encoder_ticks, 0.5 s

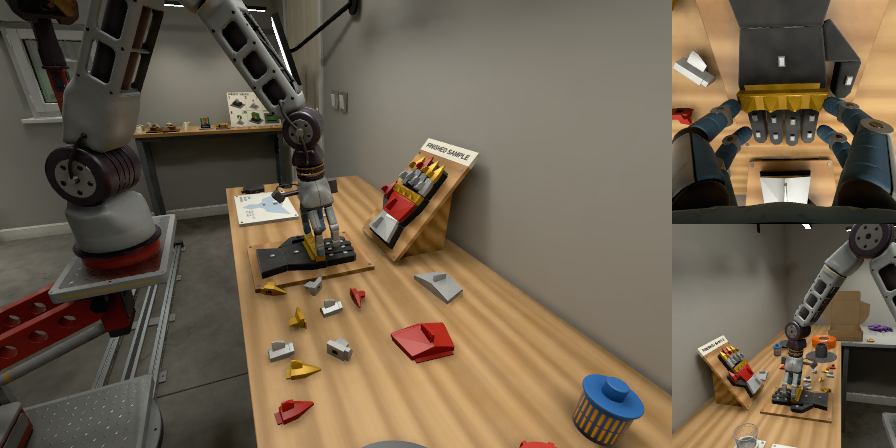R joints 22 22 123 5 28 -115, 729 -168 62, 12 0 -99, 3 100 0, 92, tips 18 -56 146, 18 52 146, -18 49 146, -18 -49 146. Torso joints 393. Base. Camera 519 -802 409, 33 84 -43, 93 -36 0
2301,2303,3450,2107,2368,742,92,18,-56,146,18,52,146,-18,49,146,-18,-49,146,393,0,0,2048

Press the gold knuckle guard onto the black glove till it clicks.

2301,2309,3451,2108,2361,740,72,18,-45,147,18,37,146,-18,34,146,-18,-34,146,393,0,0,2048
